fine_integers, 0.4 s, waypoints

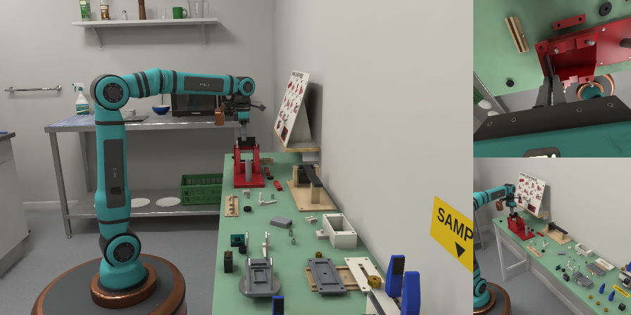R 507 369 144, 0 -1 -100, 18 -98 1, 5. Camera 761 -1204 490, -17 95 -26, 98 17 -3
50695,36918,14430,31208,2909,31,530

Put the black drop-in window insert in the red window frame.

50675,36847,12620,31219,2914,35,31
